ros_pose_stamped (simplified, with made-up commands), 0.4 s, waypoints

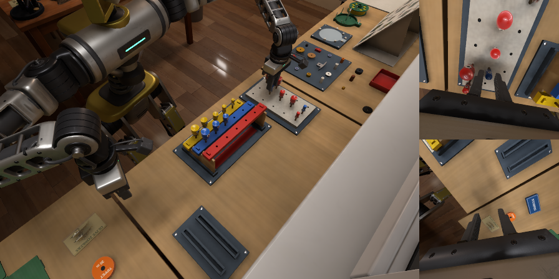R 340 -300 1023, 0 0 -100, 90 -44 0, 40. L 413 342 873, 0 0 -100, -14 -99 0, 24. Base. Camera 635 -351 1527, -34 44 -83, 81 59 -2
right_pose: {position: {x: 0.3398, y: -0.2999, z: 1.0227}, orientation: {x: -0.847, y: -0.531, z: 0.001, w: 0.001}}
right_gripper: {position: 0.0396}
left_pose: {position: {x: 0.4127, y: 0.3417, z: 0.8729}, orientation: {x: -0.997, y: 0.071, z: 0.001, w: 0.002}}
left_gripper: {position: 0.0243}
base: {forward: 0.0000, left: 0.0000, turn_left: 0.000}

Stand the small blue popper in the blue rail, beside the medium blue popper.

right_pose: {position: {x: 0.3395, y: -0.2998, z: 1.0225}, orientation: {x: -0.848, y: -0.531, z: 0.001, w: 0.002}}
left_pose: {position: {x: 0.4127, y: 0.3416, z: 0.8681}, orientation: {x: -0.997, y: 0.073, z: 0.000, w: 0.000}}
left_gripper: {position: 0.0093}
base: {forward: 0.0002, left: -0.0001, turn_left: 0.000}
